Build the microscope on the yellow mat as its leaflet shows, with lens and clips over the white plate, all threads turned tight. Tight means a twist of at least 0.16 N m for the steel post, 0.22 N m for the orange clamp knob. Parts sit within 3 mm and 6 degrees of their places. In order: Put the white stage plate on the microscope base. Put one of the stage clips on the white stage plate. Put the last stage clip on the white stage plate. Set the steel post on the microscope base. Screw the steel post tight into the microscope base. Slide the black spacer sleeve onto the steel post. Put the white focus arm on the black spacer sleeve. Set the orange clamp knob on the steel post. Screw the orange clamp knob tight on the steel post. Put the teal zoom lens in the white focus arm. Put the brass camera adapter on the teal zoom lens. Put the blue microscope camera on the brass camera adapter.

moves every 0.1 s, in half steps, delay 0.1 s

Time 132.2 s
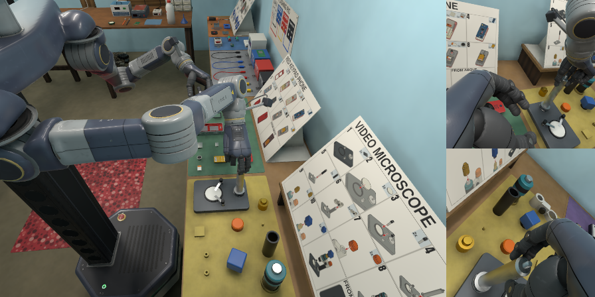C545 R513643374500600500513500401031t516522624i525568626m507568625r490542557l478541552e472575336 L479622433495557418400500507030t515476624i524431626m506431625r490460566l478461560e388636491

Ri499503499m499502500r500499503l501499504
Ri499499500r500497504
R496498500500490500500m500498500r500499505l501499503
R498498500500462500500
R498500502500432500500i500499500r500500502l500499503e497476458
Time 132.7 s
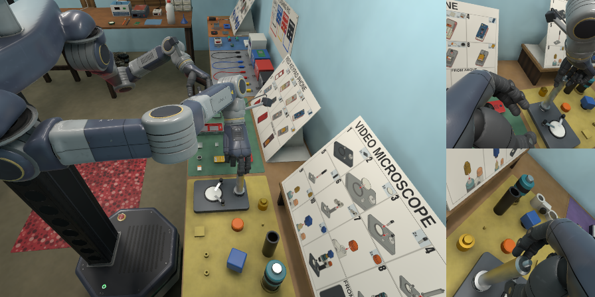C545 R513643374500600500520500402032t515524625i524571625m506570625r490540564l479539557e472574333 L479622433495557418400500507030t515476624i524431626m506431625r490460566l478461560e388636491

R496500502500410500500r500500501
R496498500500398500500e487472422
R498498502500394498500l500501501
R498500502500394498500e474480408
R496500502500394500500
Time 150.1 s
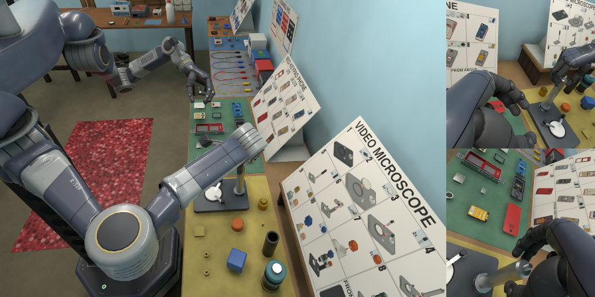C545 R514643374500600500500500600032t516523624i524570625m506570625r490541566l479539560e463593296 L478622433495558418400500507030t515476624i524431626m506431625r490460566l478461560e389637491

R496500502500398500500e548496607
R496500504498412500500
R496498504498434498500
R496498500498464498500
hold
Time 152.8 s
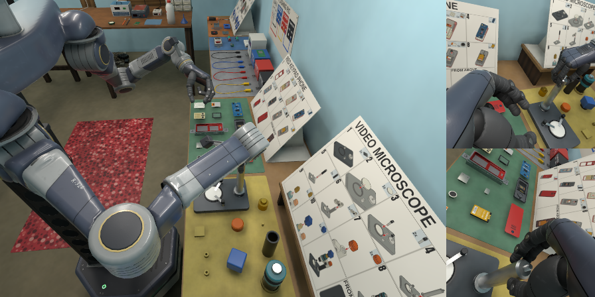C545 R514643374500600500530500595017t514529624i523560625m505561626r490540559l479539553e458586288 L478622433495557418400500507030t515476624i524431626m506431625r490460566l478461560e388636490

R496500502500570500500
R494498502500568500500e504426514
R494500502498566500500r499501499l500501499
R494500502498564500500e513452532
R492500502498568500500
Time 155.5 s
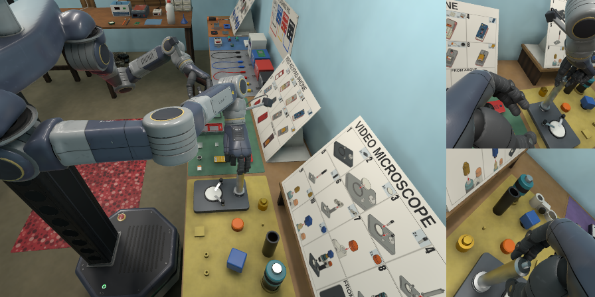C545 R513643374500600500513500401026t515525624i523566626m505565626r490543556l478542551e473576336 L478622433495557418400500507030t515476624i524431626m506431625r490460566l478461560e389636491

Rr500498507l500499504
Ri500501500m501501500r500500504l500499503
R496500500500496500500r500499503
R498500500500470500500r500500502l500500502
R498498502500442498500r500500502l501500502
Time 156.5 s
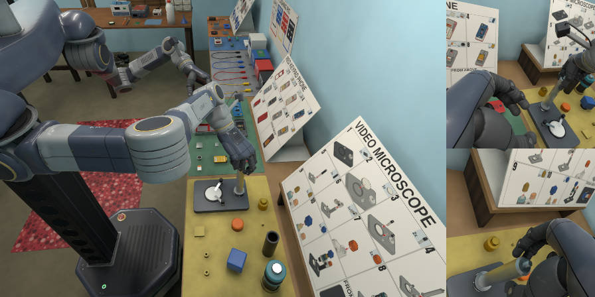C545 R513643374500600500591500459031t515524624i524570625m506570625r490541566l478539559e469567314 L478622433495557418400501507030t515476624i524431626m506431625r490460566l478461560e389636491

R498500502500396500500
R498498502500404500500e463500417
R498500502502412500500e467496437
R498500502502420500500
R500498502502432500500e481514464
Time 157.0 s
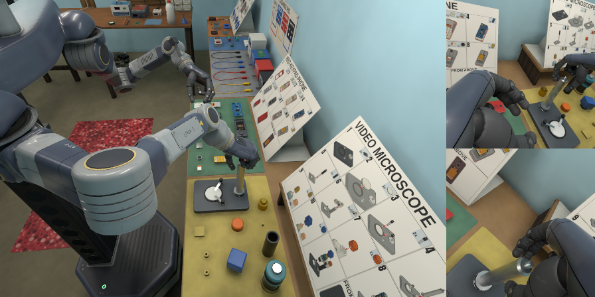C545 R513643374500600499589501545031t515524624i524570625m506570625r490540566l479539560e460565294 L478622433495557418400501507030t515476624i524431626m506431625r490460566l478461560e389636491

R500498502502438500500
R502498500502440500500
R500500502500438500500
R498500502500434498500e502606486
R496500502500434498500e506622504
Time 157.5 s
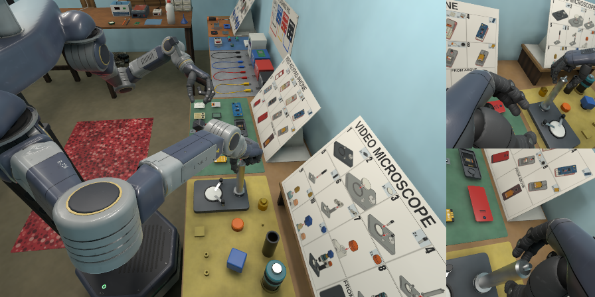C545 R514643374500600500549500587031t515524624i524570625m506570625r490540566l479539560e458580288 L478622433495558418400500507030t515476624i524431626m506431625r490460566l478461560e389637491

R498502502500424500500e513616530
R498502502498408500500
R496502502498398500500
R496498504500394500500
R496500504500400500500e546484607
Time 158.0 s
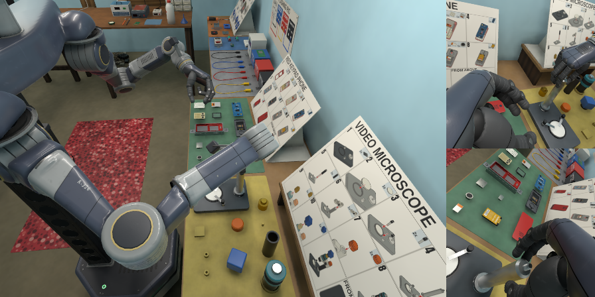C545 R513643374500600500466500594031t515524624i524570625m506570625r490540566l479539560e466596303 L479622433495558418400500507030t515476624i524431626m506431625r490460566l478461560e389637491

R496498502500416498500e538470599
R496496502498442498500
R496496502498474498500
R496500500498494500500
R498500500
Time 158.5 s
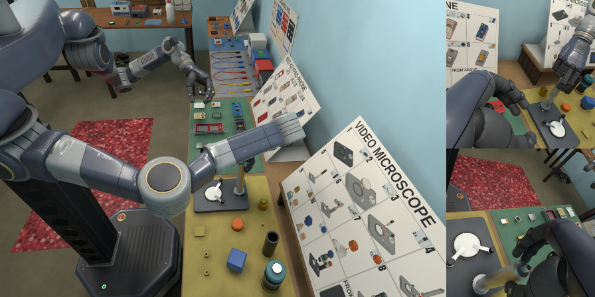C545 R513643374500600501429499570031t515524624i524570625m506570625r490540566l479539560e471592317 L478622433495557418400500507030t515476624i524430626m506431625r490460566l478461560e389636490

Rt500504500i500496500m500496500
hold
Ri500496500m500496500
Rt500498500i500496500m500496500
Ri500496500m500496500
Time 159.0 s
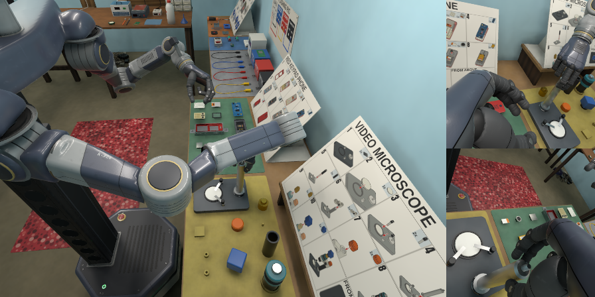C545 R514643374500600500429500570025t515526624i524566625m506565625r490540566l479539560e471592318 L478622433495557418400500507030t515476624i524431626m506431625r490460566l478461560e389636490

Ri500496500m500496500
Ri500496500m500496500
Ri500496500m500496500
Ri500496500m500496500
Rt500502500i500499500m500499500
Rt500509498i499497498m500497498r500500498l500500499
Rt501518496i499493497m499493496r500500497l501500497
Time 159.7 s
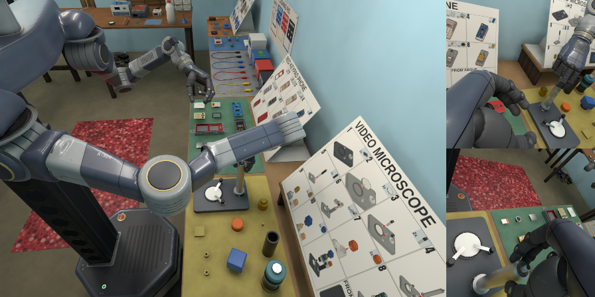C545 R513643374500600500429500570019t515526624i524560625m506560625r490540565l478539559e471592318 L478622433495557418400500507030t515476624i524431626m506431625r490460566l478461560e389636490

Rt502522493i498490496m499490495
Rt502520494r500500497
R496498502500516500500t502520494i498489496m500490496r500500497l501500498
R496498502500544498500i498488496l501500498e487510452
R496500500500572498500r500500497l500500498
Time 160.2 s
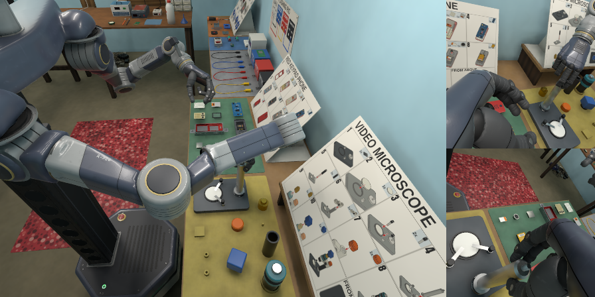C545 R514643374501600500446500584017t514528624i524560625m506559625r490540561l479539555e469593312 L479622433495557418400500507030t515476624i524431626m506431625r490460566l478461560e389636491

R496500500500594500500r500500497l500500498e462514407
R496500500500604500500
R496500500500604500500t504520494i498490497r500501497l500501498e457490421
R496498500502598500500e467462439
R494498500502584500500
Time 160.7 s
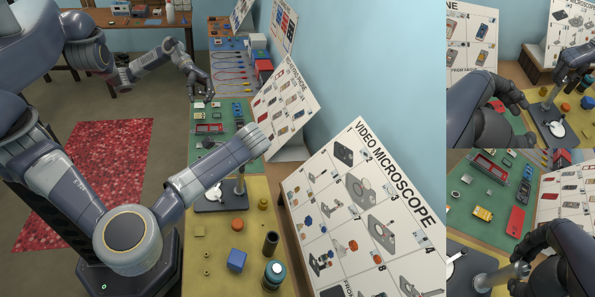C545 R514643374500600500527500596017t513528624i524560625m506560625r490540557l479540553e459590290 L479622433495557418400500507030t515476624i524431626m506431625r490460566l478461560e389637491

R494500502500574500500t506520494i498489496m499489495r499501499l500501499
R494500502500570500500e500440500
R492500502500566500500e506432512
R492500502498566500500r500502499l500501499e512446522
R492500502498568502500e517468530
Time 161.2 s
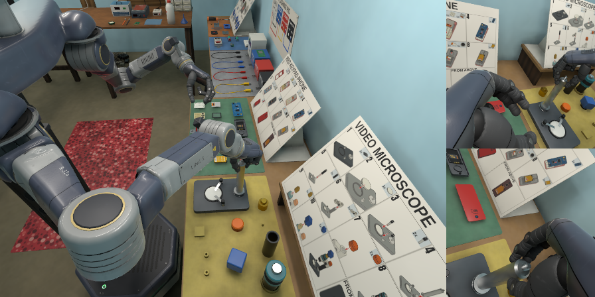C545 R514643374500600500581500559016t514529624i524560625m506560625r490542557l478541552e458573289 L479622433495557418400500507030t515476624i524431626m506431625r490460566l478461560e389636491

R492500504500574500500e523482540
R492500504498582500500e531492553
R492500504498590500500e539502571
R492500506498600500500e541504583
R492500506500606500500e540514599
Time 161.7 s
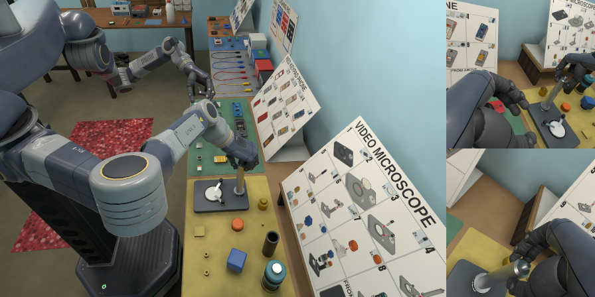C545 R514643373501600501596500473016t515529624i524561625m506560625r490543556l478542551e466571305 L479622433495558418400500507030t515476624i524430626m506431625r490460566l478461560e389637491

R494500506500608502500e534522599
R494500506498608502500i497487495m500488495
R494498506498608502500e518532592
R494500506498600502500
R494500506498586500500e505512574
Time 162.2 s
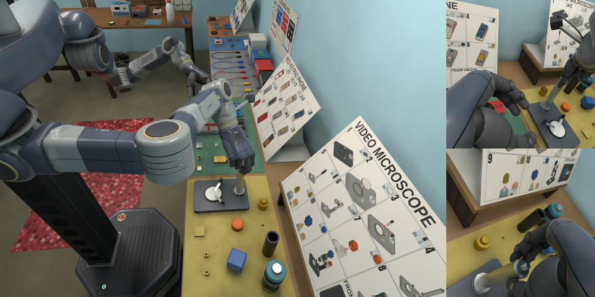C545 R514643373500600500539500408017t515529624i524561625m506560625r490543556l478542551e473577329 L479622433495558418400500507030t515476624i524431626m506431625r490460566l478461560e389637491

R494498506500558500500
R494498508500526500500
hold
hold
hold
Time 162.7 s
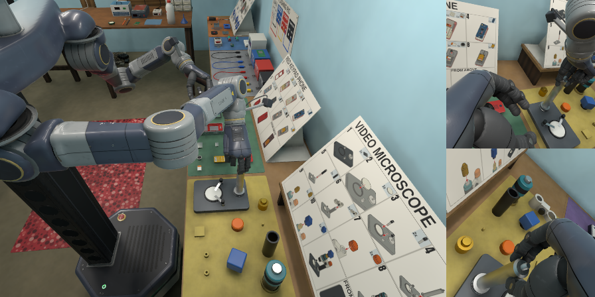C545 R514643373501600499513499401017t516528624i524561625m506560625r490543556l478542551e473577335 L478622433495558418400500507030t515476624i524431626m506431625r490460566l478461560e389636490

Rt501510498i499493498m499494498
Rt499500500i500499500m500499500
Rt500498500i500501500m500502500
R496500506t500497500i500503500m501503500
Rt500496499i499503499m500503499
Rt500495500i499507499m500508499r500499502l500499501
Rt500498500i499506499m500508499r500497503l500500503
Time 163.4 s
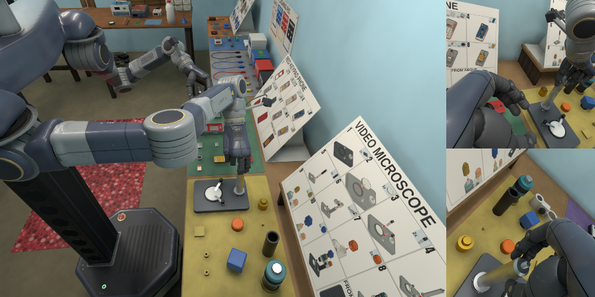C545 R513643374500600500513500401027t516524624i524566625m506565625r490543556l478542551e473577336 L478622433495557418400500507030t515476624i524431626m506431625r490460566l478461560e389636491

Ri500505500m500507500r500498506l500499504
R496498502500484500500i500501500m500502500r500499504l501498506
R498498500500456500500t499501500m500499500r500500503e498482472
R498500500500428500500r500500502l500499502
R498500500500408500500r500500502l500500502e491470430
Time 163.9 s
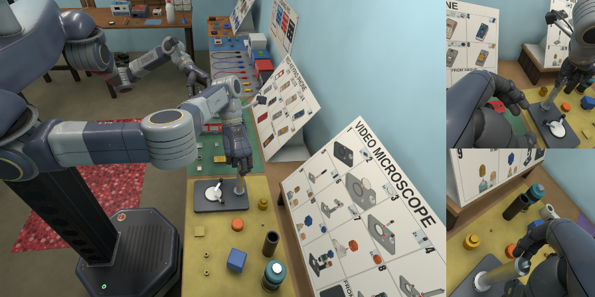C545 R514643374500600500551500414031t515524624i523570625m507570625r490540562l478539557e472574329 L478622433495557418400500507030t515476624i524431626m506431625r490460566l478461560e389637491

R496498500500398500500r500500502
R496498500500394500500r500500502e480476412
R498500502500392500500r500500502
R498500502500392500500r500500502e466492403
R498498502502400500500
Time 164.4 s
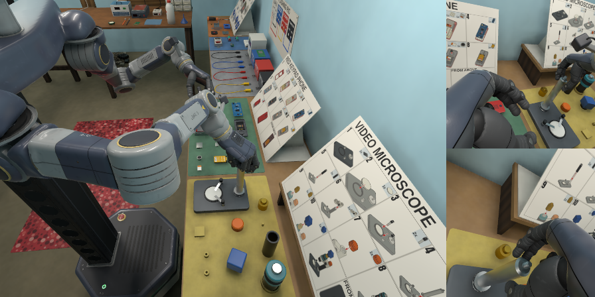C545 R513643374500600499599500489031t515524624i523570625m507570625r490540565l478540559e466567305 L478622433495557418400501507030t515476624i524431626m506431625r490460566l478461560e389636491

R498498502502410500500e463502423
R498500502502416500500l501499501e469494447
R500500502502426500500
R502498502502434500500
R500498500502438500500
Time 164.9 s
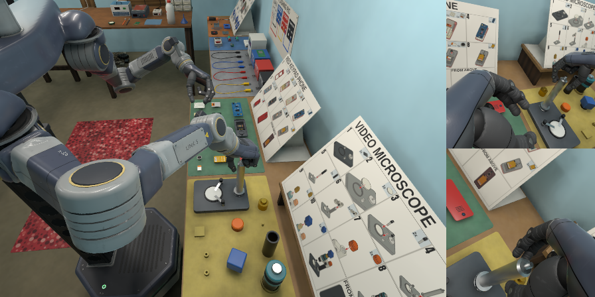C545 R513643374499600499579501561031t515524624i523570625m507570625r490540566l479539560e458568291 L478622433495557418400501507030t515476624i524431626m506431625r490460566l478461560e389637491

R500498500500438498500
R500500502500434498500
R498500504500432500500e506608502
R496500502500426500500
R496504500500416500500
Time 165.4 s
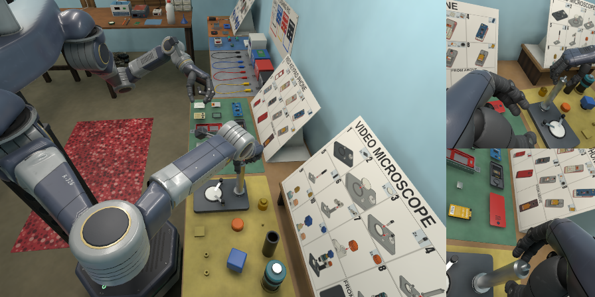C545 R514643373500600500520500598031t515524624i523570625m507570625r490540566l479539560e459588289 L478622433495557418400501507030t515476624i524430626m506431625r490460566l478461560e388636490

R498502502500404500500
R498500504500396500500
R498500504500398498500
R496498502498410498500
R496496502498430498500t500503500i500496500m500496500
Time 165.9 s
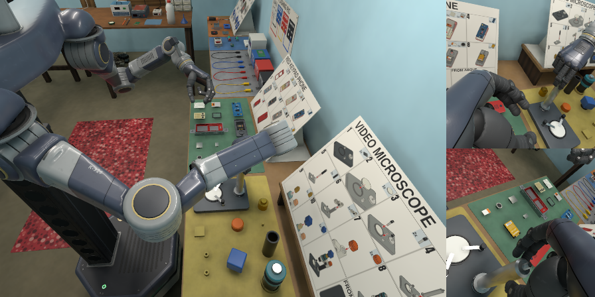C545 R514643374500600501442499581031t515524624i523570625m507570625r490540566l479539560e469593311 L479622433495557418400500507030t515476624i524431626m506431625r490460566l478461560e388636490

R496496502498460500500
Rt500503500m500496500
Rt500498500i500496500m500496500
Rm500496500
Ri500496500m500496500
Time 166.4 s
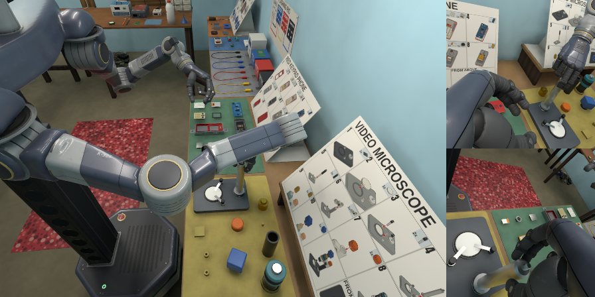C545 R514643374499600500429499570024t515525624i523564625m507564625r490540566l479539560e471591318 L478622433495558418400500507030t515476624i524431626m506431625r490460566l478461560e388636490

R496500502i500496500m500496500
Ri500496500m500501500
Rt500501500i500501500m499500500
Rt501509499i500497499m499496499r500500499l500501499
Rt502520495i499492497m499490496r500500497l500500497
Rt503529490i498486495m500486493l501500497
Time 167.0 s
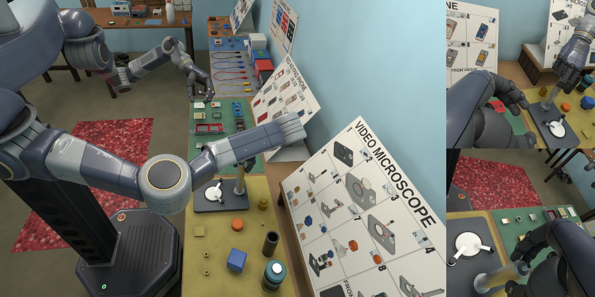C545 R514643374500600500429500570018t515528624i524562625m506561625r490540565l479539559e471591318 L478622433495557418400500507030t515476624i524430626m506431625r490460566l478461560e388636490

Rm500486493r500500497l501500497
Rt502527490i497485495m499485494r500500497l501501497
R496498502500506498500
R496500502500528498500m499485493r500500497l500500498e495500470
R498500502500552500500r500500497l500500498
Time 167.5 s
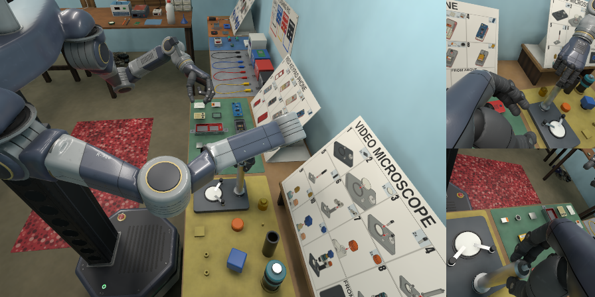C545 R514643374500600500435500576016t515529624i523561625m505560625r490540561l479540555e470591314 L478622433495558418400501507030t515476624i524431626m506431625r490460566l478461560e388636490

R498500500500572500500
R498500500500586500500m500486493r500501497l500501498e463514415
R498500500500592500500
R498500500500592500500e463490431
R498500500500588498500r499501499l500501499
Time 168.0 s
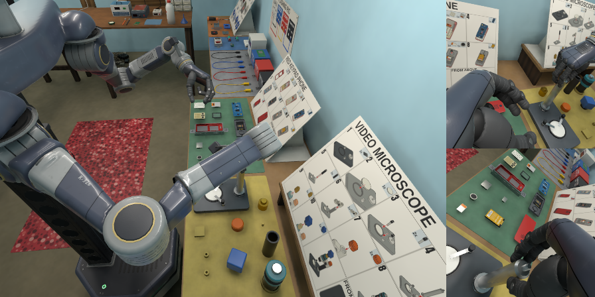C545 R514643374500600500507500600016t515529624i523561625m505560625r490541557l479541552e461592293 L478622433495557418400501507030t515476624i524431626m506431625r490460566l478461560e389637491

R498500500500584498500
R498500500500580500500e488452480
R496500500500574500500r500501499e496456492
R496500500500570500500e502480502
R496500500500566500500
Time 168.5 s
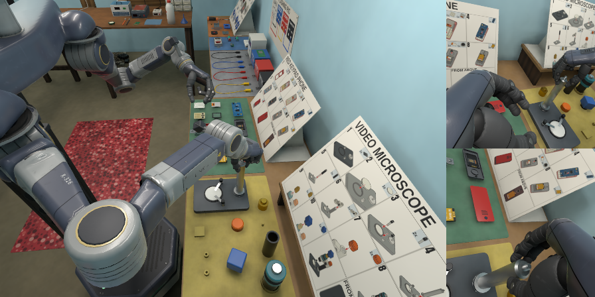C545 R514643374500600500576500565016t514529624i523561625m505561625r490542556l478541551e457581287 L479622433495557418400500507030t515476624i524431626m506431625r490460566l478461560e389637491

R496500500500552498500
R496500500500528498500
hold
hold
R496500500498506500500
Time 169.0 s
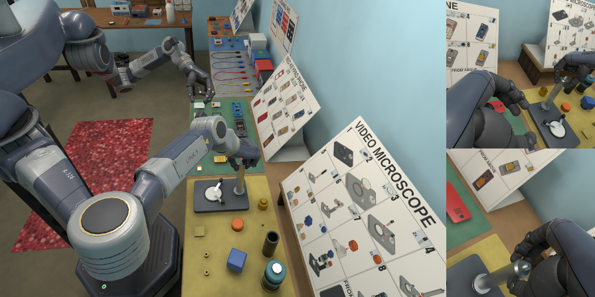C545 R514643374501600501587499550016t514530624i523561625m505561625r490542556l478541551e458580289 L479622433495557418400500507030t515476624i524431626m506431625r490460566l478461560e389637491

R496500500498512500500
R496500500498516500500
R496500500498520500500
R496500500500522500500e508494512
R496500500500520502500
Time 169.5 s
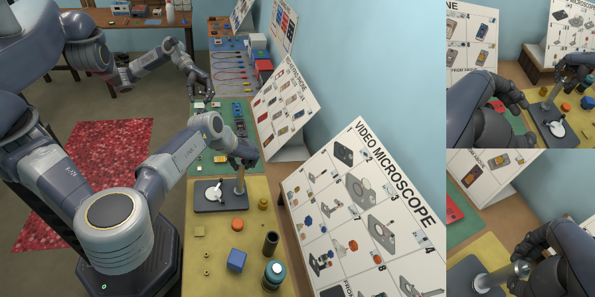C545 R514643374501600501593499537016t514530624i523561625m505561625r490542556l478541551e460579291 L479622433495557418400500507030t515476624i524430626m506431625r490460566l478461560e389637491

R496500500498520502500
R496500500498522500500
R496500500498522500500
R496500500498520500500
R496500500500520500500
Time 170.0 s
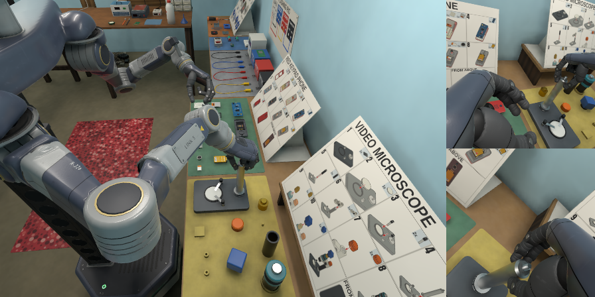C545 R514643374500600500598500518016t513530623i523561625m505561625r490542556l478541551e462579295 L479622433495557418400500507030t515476624i524431626m506431625r490460566l478461560e389637491

R496500500500522500500
R496500500498522500500
R496500500498522500500
R496500500498522500500t507526490r500501500
R496500498498522502500e510500518
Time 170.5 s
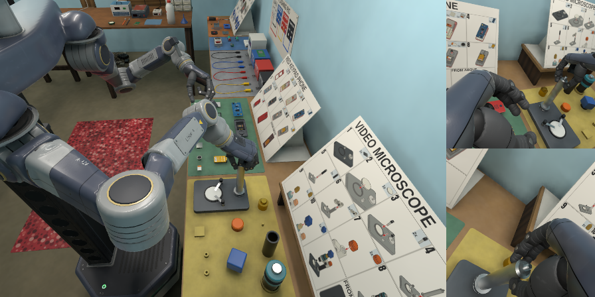C545 R514643374501600500600499499016t511530623i523560625m505562625r490542556l478541551e465579299 L479622433495557418400500507030t515476624i524431626m506431625r490460566l478461560e389637491

R496500498500522502500
R496500498500522500500
R494498500498522500500t509527490
R496500500498522502500
R496500500498522502500e508498518
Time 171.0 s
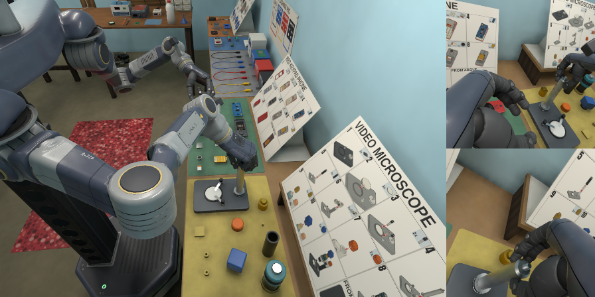C545 R514643374500600500598500480015t511530623i524560625m505561625r490543556l478541551e467580304 L479622433495557418400500507030t515476624i524431626m506431625r490460566l478461560e388636490

R496498500498522500500
R496498500498518500500t511526490m500484492
R496500500500516500500
hold
Rt513526489
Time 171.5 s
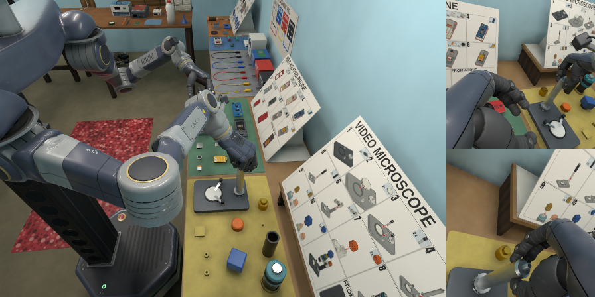C545 R514643374501600500594499466015t510530623i524560625m506561625r490543556l478541551e468579308 L479622433495558418400500507030t515476624i524431626m506431625r490460566l478461560e389637491

hold
hold
R496498502498506502500
R496498502500512502500t514527490i497485494
R496498502500514500500
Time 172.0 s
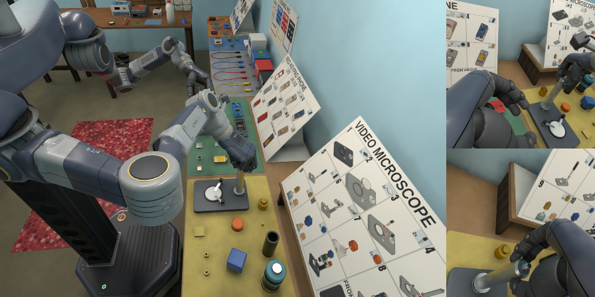C545 R514643374500600500592500461015t511530623i524560625m506561625r490543556l478541551e469580309 L479622433495557418400500507030t515476624i524431626m506431625r490460566l478461560e389637491

R494498502500516500500
R496498502500518500500
R496500502500518500500
R496500502498516500500t515527489
R496498502498514502500
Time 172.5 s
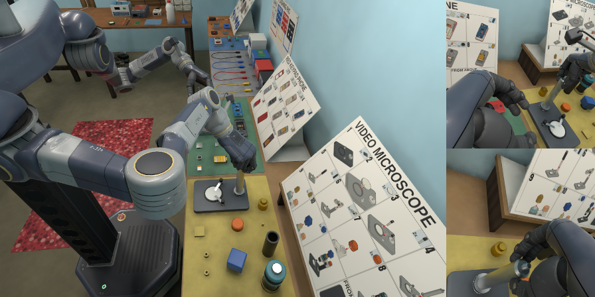C545 R514643374501600500587499450015t511530623i524560625m506561625r490543556l478541551e470581312 L478622433495557418400500507030t515476624i524431626m506431625r490460566l478461560e389637491

hold
R496500502500504500500t516527489
hold
hold
R496498502500506500500
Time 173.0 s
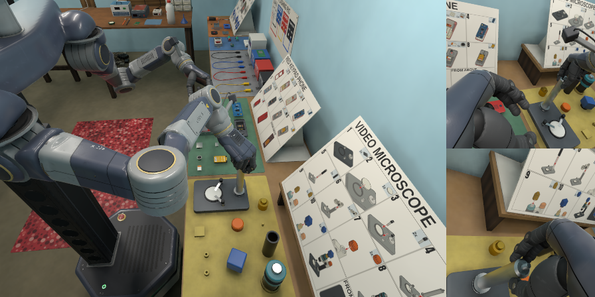C545 R514643374500600500585500448016t512530623i524560625m506561625r490543556l478541551e470581313 L478622433495557418400500507030t515476624i524431626m506431625r490460566l478461560e389637491

R496498502500510500500t516528488e502496508
R496500502500512500500
R496500502500512500500
hold
Rt509527489
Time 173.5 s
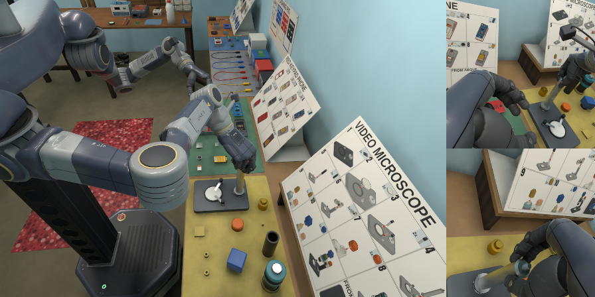C545 R514643374501600500581500441006t529538621i523559625m506560625r490543556l478541551e471580315 L479622433495557418400500507030t515476624i524431626m506431625r490460566l478461560e389637491

Rt490517493i498488495m500486493
R488496502500502502500t488507498
Rm500488495
hold
Rt492506497i498491496
